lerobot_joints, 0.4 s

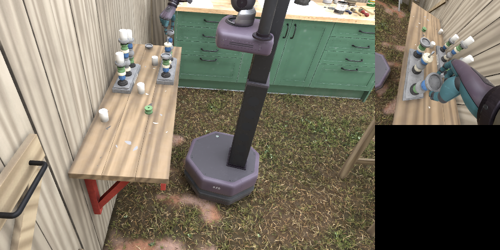R joints 1 66 -51 91 -101 -87 25, 477 -165 1025, 0 0 -100, 26 97 0, 34, tips 14 14 124, 16 80 125, 6 45 63, -10 43 56, -22 41 51. Torso joints 879. Base. Camera -2 1367 1625, 16 -75 -64, -97 -25 6
{"j1.pos": 0.9, "j2.pos": 66.0, "j3.pos": -51.0, "j4.pos": 90.9, "j5.pos": -100.9, "j6.pos": -87.3, "j7.pos": 25.0, "grip.pos": 35, "thumb_x.pos": 14.2, "thumb_y.pos": 13.7, "thumb_z.pos": 124.2, "index_x.pos": 15.5, "index_y.pos": 79.7, "index_z.pos": 125.5, "middle_x.pos": 6.4, "middle_y.pos": 44.9, "middle_z.pos": 62.9, "ring_x.pos": -10.1, "ring_y.pos": 42.7, "ring_z.pos": 56.1, "little_x.pos": -21.7, "little_y.pos": 41.4, "little_z.pos": 51.1, "t1.pos": 879.1, "forward.pos": 0.0, "left.pos": 0.0, "turn_left.pos": 0.0}

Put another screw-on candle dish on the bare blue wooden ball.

{"j1.pos": 1.3, "j2.pos": 67.3, "j3.pos": -50.2, "j4.pos": 90.7, "j5.pos": -100.2, "j6.pos": -86.5, "j7.pos": 24.2, "grip.pos": 19, "thumb_x.pos": 16.0, "thumb_y.pos": 31.8, "thumb_z.pos": 121.4, "index_x.pos": 16.3, "index_y.pos": 60.8, "index_z.pos": 122.5, "middle_x.pos": 6.4, "middle_y.pos": 45.0, "middle_z.pos": 62.9, "ring_x.pos": -10.6, "ring_y.pos": 42.3, "ring_z.pos": 56.5, "little_x.pos": -21.3, "little_y.pos": 41.4, "little_z.pos": 51.1, "t1.pos": 879.1, "forward.pos": 0.2, "left.pos": 0.0, "turn_left.pos": 0.0}
